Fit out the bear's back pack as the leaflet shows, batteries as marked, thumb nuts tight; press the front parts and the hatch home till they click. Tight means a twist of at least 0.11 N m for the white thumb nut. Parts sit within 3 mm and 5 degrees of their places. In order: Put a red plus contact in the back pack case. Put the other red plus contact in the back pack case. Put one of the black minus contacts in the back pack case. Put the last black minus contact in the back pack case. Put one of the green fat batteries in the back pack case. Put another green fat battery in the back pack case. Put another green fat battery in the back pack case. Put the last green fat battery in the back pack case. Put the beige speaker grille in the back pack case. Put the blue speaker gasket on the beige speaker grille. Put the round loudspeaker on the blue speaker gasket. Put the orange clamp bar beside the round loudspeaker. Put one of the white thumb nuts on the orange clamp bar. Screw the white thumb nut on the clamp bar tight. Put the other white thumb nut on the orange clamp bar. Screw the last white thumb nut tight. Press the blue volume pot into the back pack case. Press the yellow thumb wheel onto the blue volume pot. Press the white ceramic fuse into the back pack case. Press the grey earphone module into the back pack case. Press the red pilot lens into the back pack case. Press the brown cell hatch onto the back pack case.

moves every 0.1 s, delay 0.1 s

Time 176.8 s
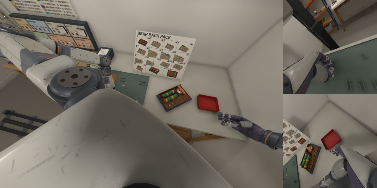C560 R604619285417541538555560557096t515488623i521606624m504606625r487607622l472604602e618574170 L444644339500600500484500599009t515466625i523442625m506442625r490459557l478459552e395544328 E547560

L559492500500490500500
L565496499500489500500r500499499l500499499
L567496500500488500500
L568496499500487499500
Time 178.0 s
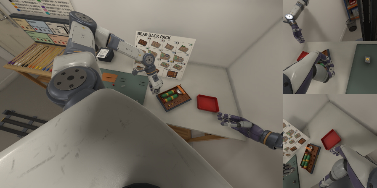C560 R604620285417541538555560557096t515488623i521606624m504606625r487607622l472604602e617575170 L524639338499600500439500579009t515466625i524442625m506442625r490457556l478458550e438551361 E547560

L568497500500488499500
L569496500501488499500
L568496499501488499500
L563496499501488499500
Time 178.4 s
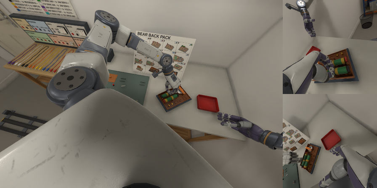C560 R604620284417541538555561557096t515488623i521606624m504606625r487607622l472604602e617575170 L552637337499600499427500568009t515466625i524442625m506442625r490457556l478458550e461552365 E547560

L555498500500489500500
L543498501500492500500e538496495
L531498501501494499500
L519499501501496499500
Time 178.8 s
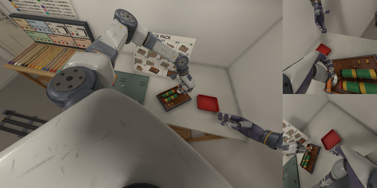C560 R604619284417541538555561557096t515488623i521606624m504606625r487607622l472604602e617574170 L572635337499600499418500558009t515466625i524442625m506442625r490457556l478458550e481550364 E547560

L511499500
L505500500
hold
hold
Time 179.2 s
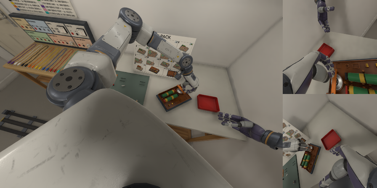C560 R604618284417541538555560557096t515488623i521606624m504606625r487607622l472604602e618574170 L576635337500600500417500556009t515466625i524442625m506442625r490457556l478458550e486549363 E547560

hold
L500500500
hold
Lt500488496
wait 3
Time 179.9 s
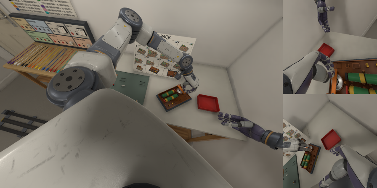C560 R604618284417541538555560557096t515488623i521606624m504606625r487607622l472604602e618574170 L576635337500600500417500556009t515466624i524442625m506442625r490457556l478458550e486549363 E547560

L500502501500500501500
L500503501
L500505501
L500506500
